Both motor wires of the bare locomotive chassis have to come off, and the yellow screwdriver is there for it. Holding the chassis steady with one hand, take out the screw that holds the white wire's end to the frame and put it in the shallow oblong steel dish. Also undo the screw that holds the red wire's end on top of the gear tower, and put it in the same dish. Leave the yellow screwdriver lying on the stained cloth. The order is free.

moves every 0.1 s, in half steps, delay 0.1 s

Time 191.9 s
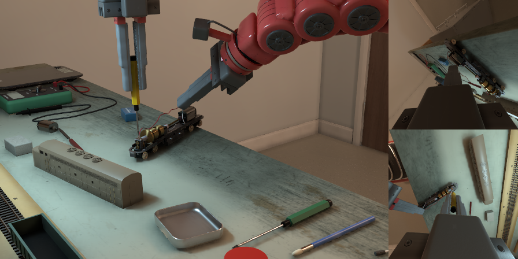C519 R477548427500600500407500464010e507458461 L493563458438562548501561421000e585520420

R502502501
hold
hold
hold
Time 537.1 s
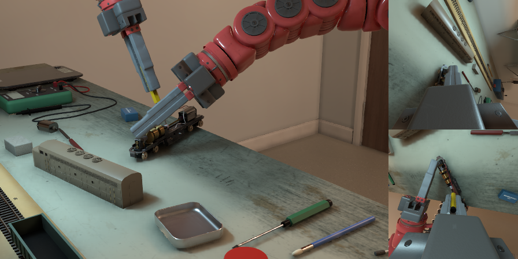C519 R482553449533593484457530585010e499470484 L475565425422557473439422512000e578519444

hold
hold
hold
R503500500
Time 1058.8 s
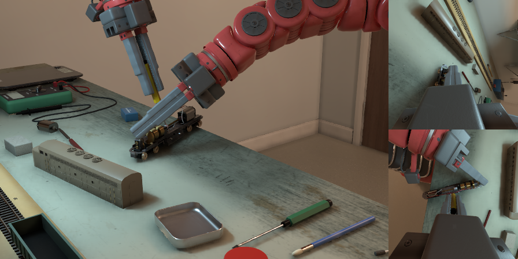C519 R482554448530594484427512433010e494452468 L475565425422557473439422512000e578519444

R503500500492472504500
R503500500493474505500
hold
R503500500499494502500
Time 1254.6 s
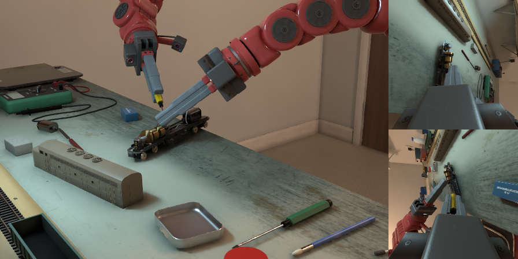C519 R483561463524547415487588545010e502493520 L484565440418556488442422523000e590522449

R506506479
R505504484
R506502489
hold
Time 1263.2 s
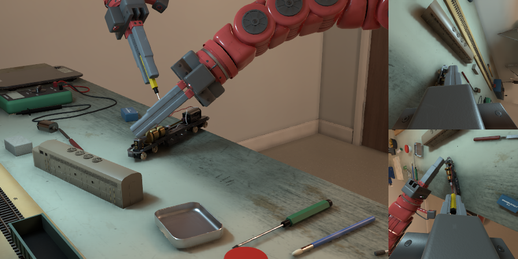C519 R481551457533579449453561564010e488455495 L475565425423558474438422512000e578518444

R500484477517464514500 L502504501
R499486476516464512500
R500488474516464512500 L502504501500500500500
R503490480509462515500
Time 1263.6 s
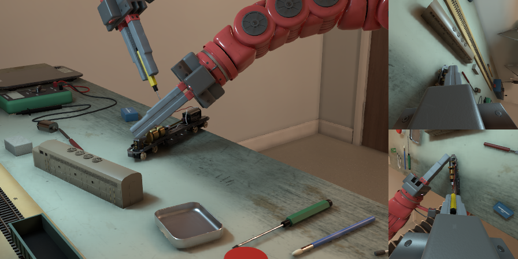C519 R481549454536585462439552559010e488452487 L475565425422557473439422512000e578518444

R502492484502460514500
R503494490495458513500
R503496492492458514500
R503496492490460513500
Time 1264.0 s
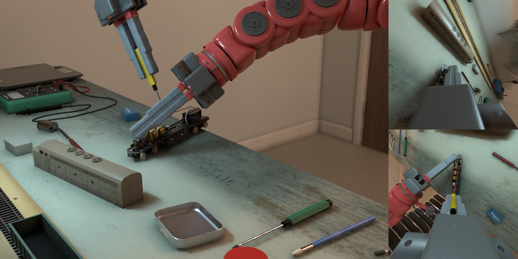C519 R481548451536589472423545545010e488450480 L475565425422557473439422512000e578518444

R506496492492460514500
R506496492492460514500
R506496492492458514500
R505496491492458514500
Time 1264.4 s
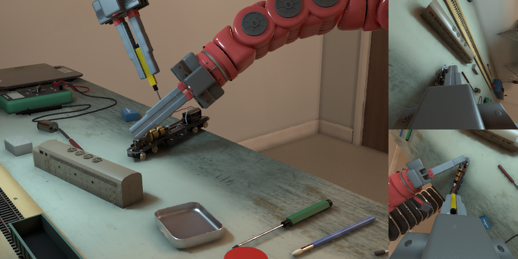C519 R481547450535591477411540521010e489448477 L475565425422557473439422512000e578518444

R506496492492458514500
R506496492492458514500
R508496493490458513500
R508496493490458513500
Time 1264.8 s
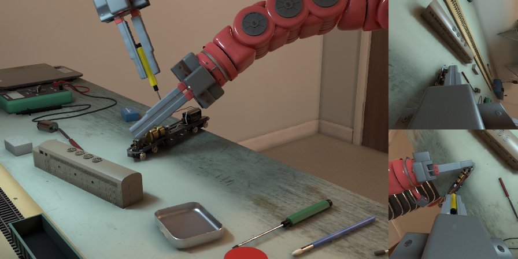C519 R481547449533592480406534500010e490447474 L475565425422557473439422512000e578518444

R507496495490460513500
R506496492492460514500
R505496494492462514500
R505496494495472509500
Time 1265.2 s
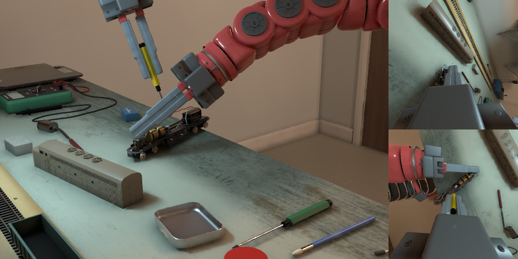C519 R482547448531593483407527476010e491445472 L475565425422557473439422512000e578518444

hold
R504498498
R503498500500498500500
hold
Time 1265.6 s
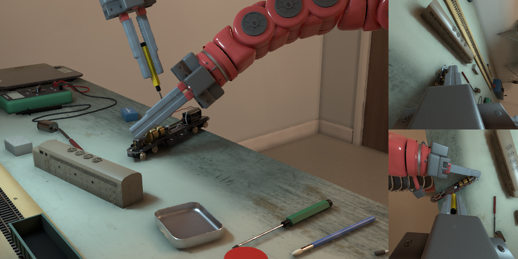C519 R483547447529594484409522464010e492443470 L475565425422557473439422512000e578518444

hold
R503504502
R505514504
R503522505
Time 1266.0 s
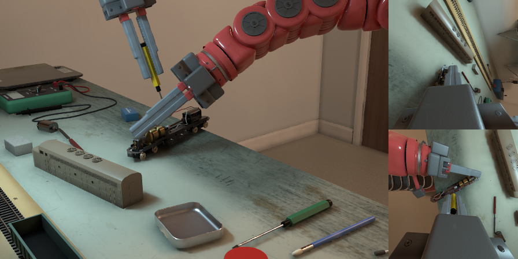C519 R483547447530594485409522464010e492444470 L475565425422557473439422512000e578518444

R503524502
R503524502499500502500
R502522501
R501516498
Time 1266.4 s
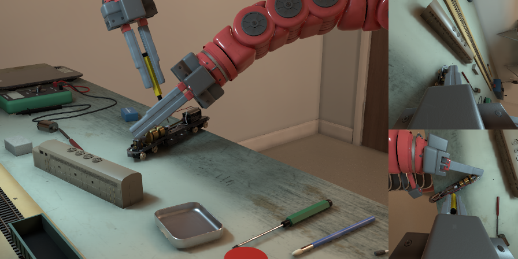C519 R483552448530594484409523464010e492448471 L475565425422557473439422512000e578518444

R500510497
hold
hold
hold
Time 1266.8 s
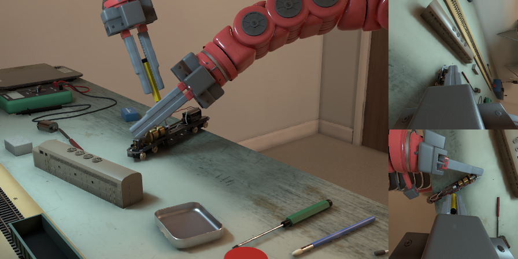C519 R483554447529594484409522464010e492450471 L475565425422557473439422512000e578518444

hold
R504498498
hold
R505498497
hold
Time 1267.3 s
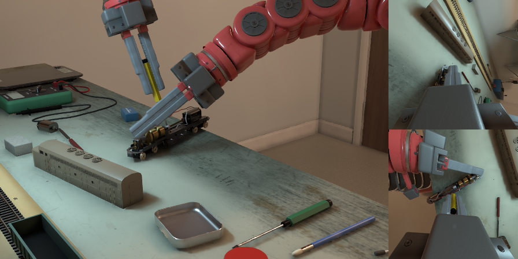C519 R483554447529594484409522464010e492450471 L475565425422557473439422512000e578518444

hold
hold
hold
R503500500
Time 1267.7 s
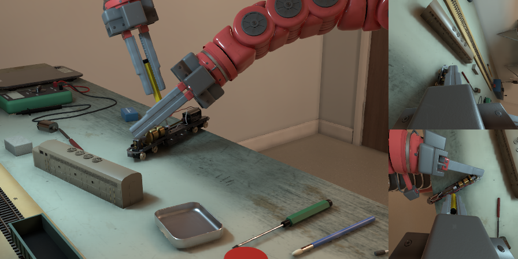C519 R483554447529594484409522464010e492450471 L475565425422557473439422512000e578518444

R503502500
R501504498
R499504502
R498502503
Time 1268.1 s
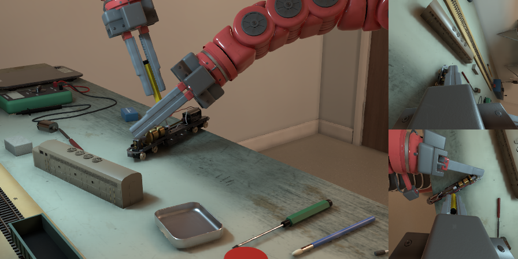C519 R483554447529594484409522464010e492451471 L475565425422557473439422512000e578518444

R496500505
R495498506
R495498506
R493498505
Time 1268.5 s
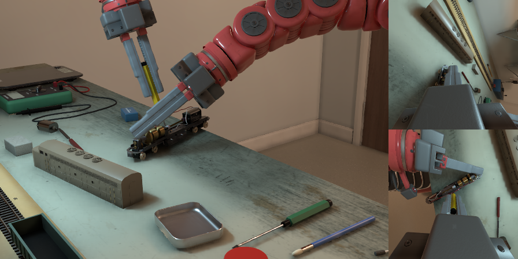C519 R482555448529594484409522464010e492452472 L475565425422557473439422512000e578518444

R493498505
R493496505
hold
hold
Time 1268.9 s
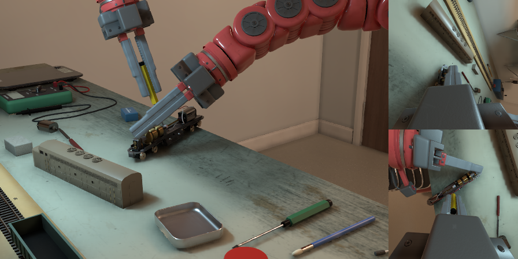C519 R481555449530594484409523464010e491453473 L475565425422557473439422512000e578518444

R501496498
R502496497
R504492498
R506490499
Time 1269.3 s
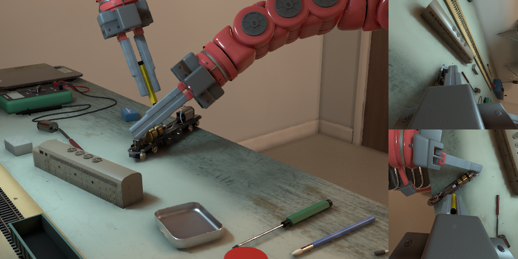C519 R481555449529594484409522464010e491452473 L475565425422557473439422512000e578518444

R506490499
hold
hold
R504498501
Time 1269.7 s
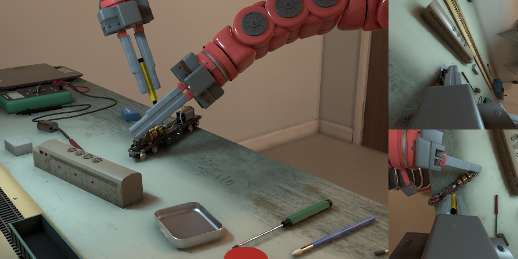C519 R481554449529594484409522464010e491451473 L475565425422557473439422512000e578518444

R504498501
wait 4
R502498501
hold
hold
R502500497
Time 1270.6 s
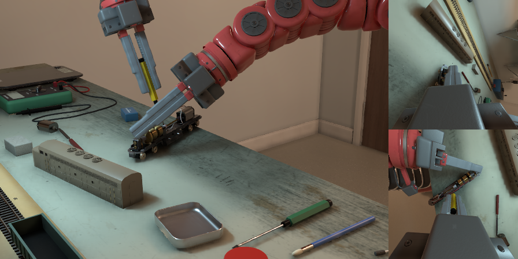C519 R481554449529594484409522464010e491451473 L475565425422557473439422512000e578518444

hold
R504502495
R502504497
hold
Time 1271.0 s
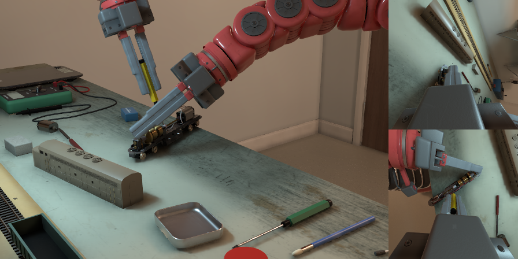C519 R481554448529594484409522464010e491451472 L475565425422557473439422512000e578518444

R501502498
R501500498
R501500498
hold
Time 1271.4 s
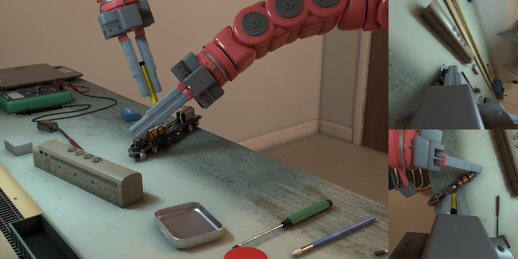C519 R481555448529594484409522464010e491452472 L475565425422557473439422512000e578518444

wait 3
R500496500
R499496502
R496496502
R496496502
R496498502
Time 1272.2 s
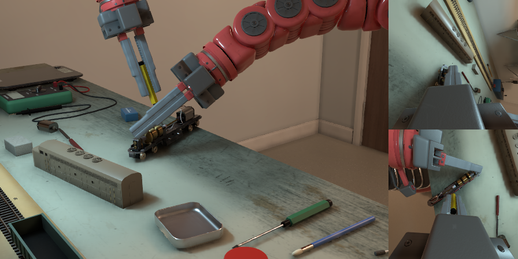C519 R481555448529594484409522464010e491452473 L475565425422557473439422512000e578518444

R496498502
hold
R502498501
R506496499
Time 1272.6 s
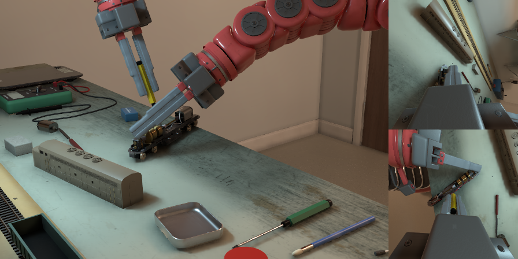C519 R480555449530594484409523464010e491453473 L475565425422557473439422512000e578518444

R507492501
R507488501
hold
R506494499
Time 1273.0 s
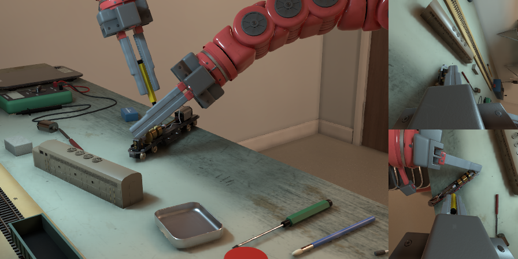C519 R481554449529594484409522464010e491451473 L475565425422557473439422512000e578518444

hold
hold
hold
hold
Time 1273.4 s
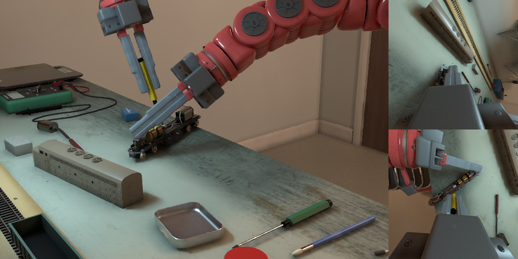C519 R481554449529594484409522464010e491451473 L475565425422557473439422512000e578518444

R504496498503508500500
R504496498507518501500
R505496497510524500500
R507498498511528499500
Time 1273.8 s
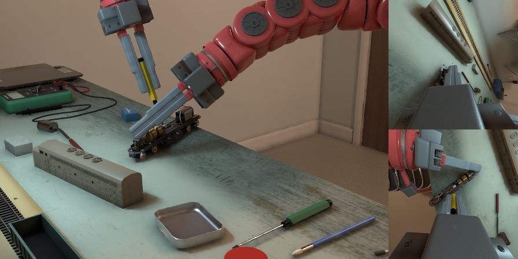C519 R481554449529595484408522468010e491450472 L475565425422557473439422512000e578518444

R505496497510528500500
R502496497510526500500
R501496498507520501500
hold
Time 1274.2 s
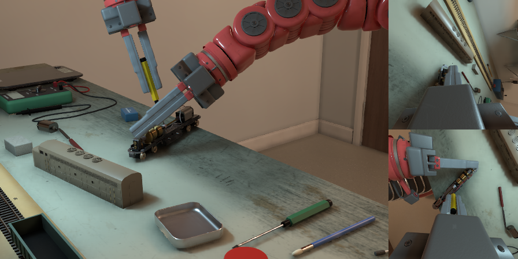C519 R482553448527595485404524484010e492448471 L475565425422557473439422512000e578518444

hold
hold
hold
R503496500499492502500
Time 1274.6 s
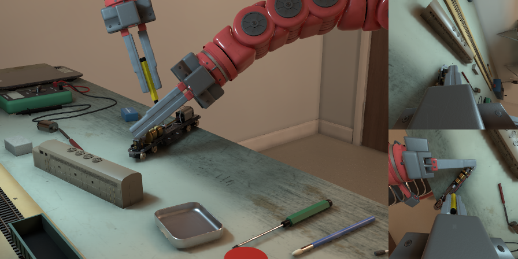C519 R482553448526596486404524489010e492448470 L475565425422557473439422512000e578518444

R503498500496486502500
R504498501495482503500
R504500501493480502500
R504500498495480503500
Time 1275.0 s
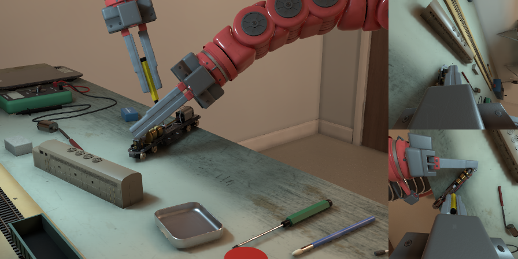C519 R482553449526596486405523480010e492448470 L475565425422557473439422512000e578518444

R504500498495480503500
R504500498496484502500
R504498501496488502500
R503498500497492500500
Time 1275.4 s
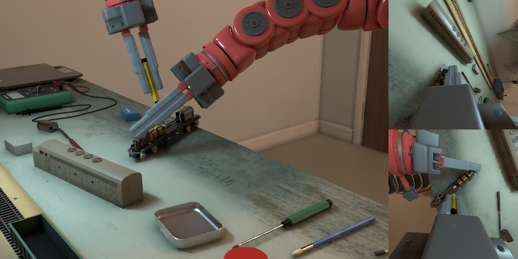C519 R482554448526595486407521471010e492448470 L475565425422557473439422512000e578518444

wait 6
R503498500
hold
hold
hold
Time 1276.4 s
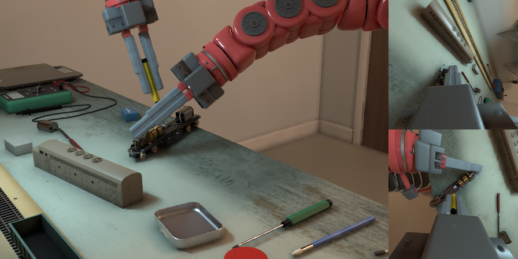C519 R482554448526595486407521468010e492449470 L475565425422557473439422512000e578518444

R503500500
hold
hold
hold
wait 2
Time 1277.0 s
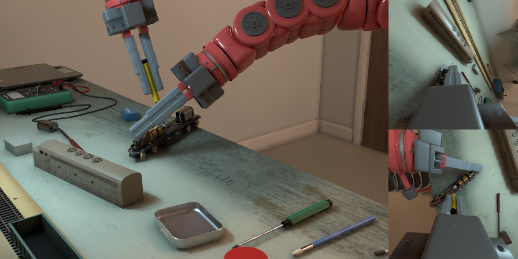C519 R482554448526595486407521468010e492449470 L475565425422557473439422512000e578518444

hold
hold
hold
hold
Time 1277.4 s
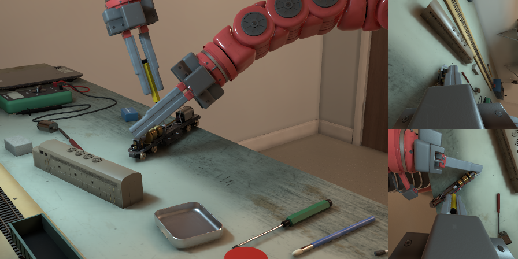C519 R482554448526595486407521468010e492449470 L475565425422557473439422512000e578518444

hold
hold
hold
hold
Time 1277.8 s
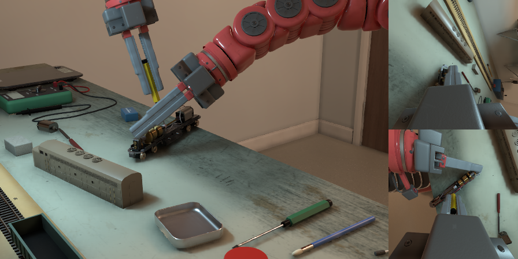C519 R482554448526595486407521468010e492449470 L475565425422557473439422512000e578518444

hold
hold
hold
hold
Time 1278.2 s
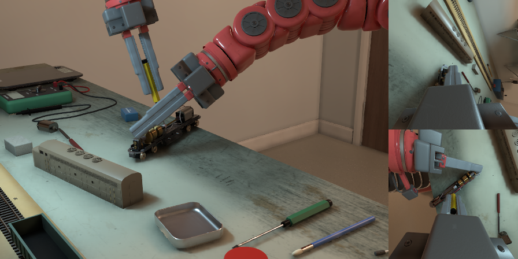C519 R482554448526595486407521468010e492449470 L475565425422557473439422512000e578518444

hold
R503500500
hold
hold
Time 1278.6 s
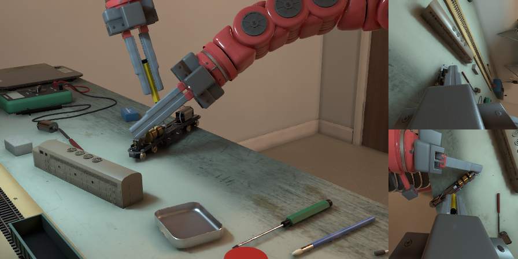C519 R482554448526595486407521468010e492449470 L475565425422557473439422512000e578518444

hold
hold
R502498497
hold
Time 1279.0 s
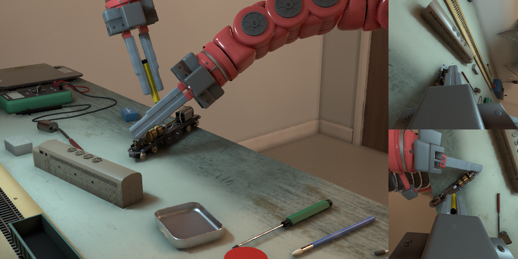C519 R482554448526595485407521468010e492449471 L475565425422557473439422512000e578518444

hold
hold
hold
hold
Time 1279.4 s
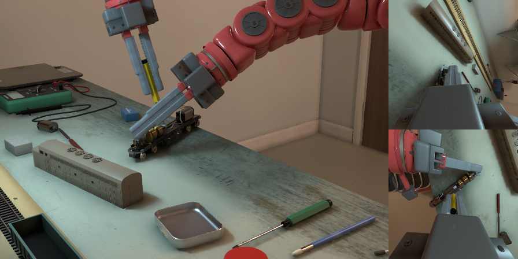C519 R482554448526595486407521468010e492449470 L475565425422557473439422512000e578518444

R503500500
hold
hold
hold
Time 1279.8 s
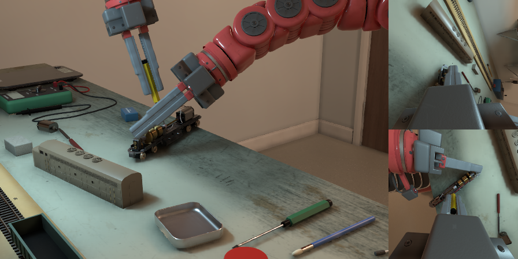C519 R482554448526595486407521468010e492449470 L475565425422557473439422512000e578518444

hold
R501500498499490502500
R504500498496482505500
hold
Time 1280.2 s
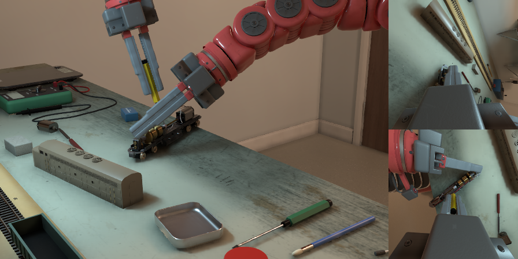C519 R482554448526595486408521467010e492449470 L475565425422557473439422512000e578518444

R504500498498490503500
hold
hold
hold
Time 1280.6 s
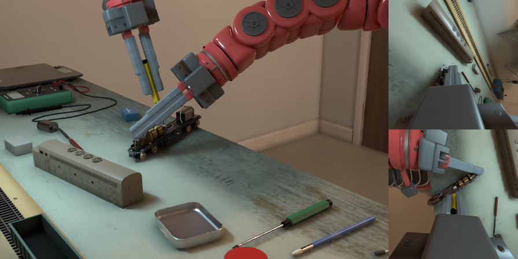C519 R482554448526596486410518460010e493449470 L475565425422557473439422512000e578518444

hold
hold
hold
hold
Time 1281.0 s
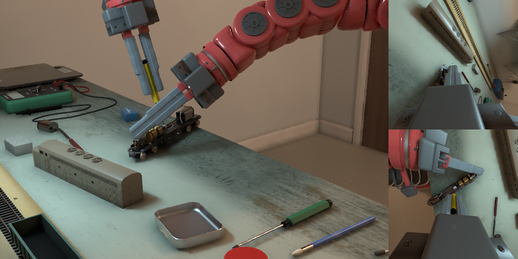C519 R482554448526596486410518460010e493449470 L475565425422557473439422512000e578518444

R503500500497490500500
R503500500494482501500
hold
R504500501497490500500
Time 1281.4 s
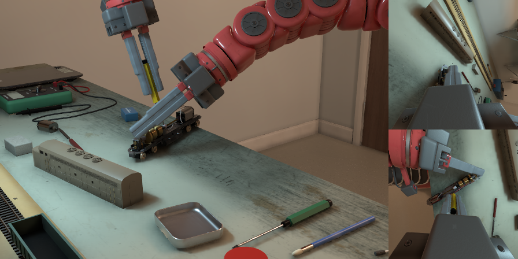C519 R482554448526596486412518456010e493449470 L475565425422557473439422512000e578518444

hold
hold
hold
hold
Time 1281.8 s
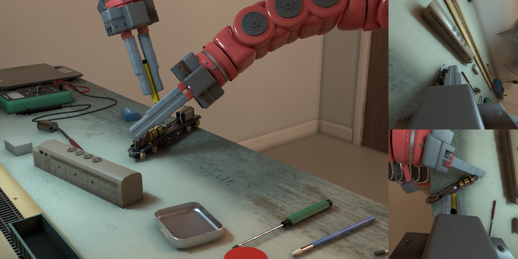C519 R482554448526595486414517453010e492449470 L475565425422557473439422512000e578518444

hold
hold
R503500500499490502500e504512508
R503502500496482502500e506520518
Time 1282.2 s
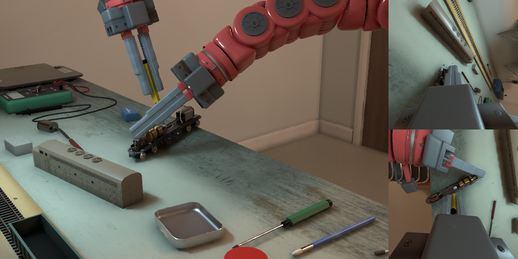C519 R482554448526595486414517452010e492449470 L475565425422557473439422512000e578518444

hold
R504500498496490502500
hold
hold
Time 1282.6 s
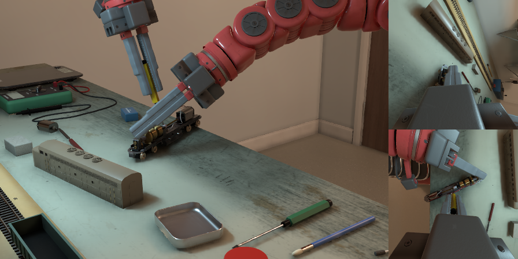C519 R482554448526595486417515446010e493451472 L475565425422557473439422512000e578519444

hold
hold
hold
hold
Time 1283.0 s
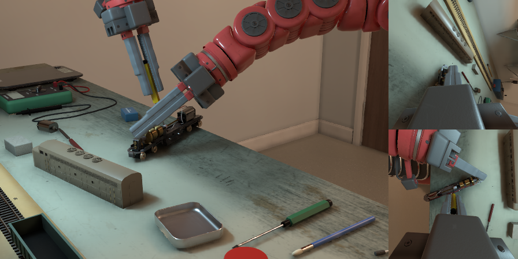C519 R482554448526595486418514445010e494451472 L475565425422557473439422512000e578519444

hold
R503498500
R501496498e501510508
R500494500e501510511
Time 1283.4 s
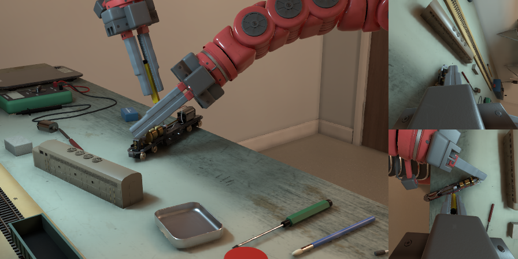C519 R482554448526595486418514445010e494451472 L475565425422557473439422512000e578519444

R496492502e500508513
R497492500e500508510
hold
hold
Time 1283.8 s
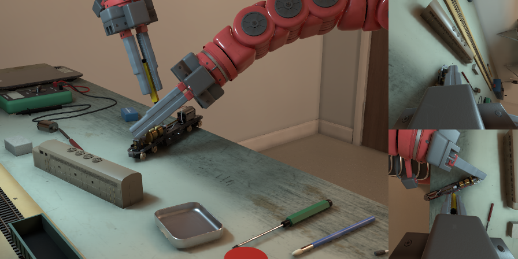C519 R482554448526595486418514445010e494451474 L475565425422557473439422512000e578518444

hold
hold
R503496500498500499500
R503498500498500496500
hold
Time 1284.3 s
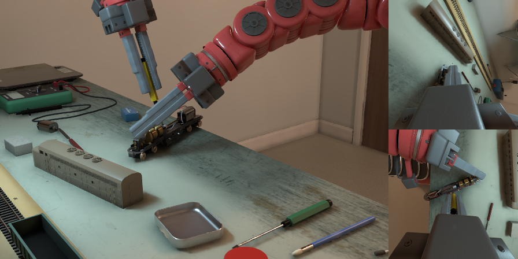C519 R481554448526595486418514445010e494452475 L475565425422557473439422512000e578518444

R501498498498500496500
R498498499498500496500
R500498500
hold
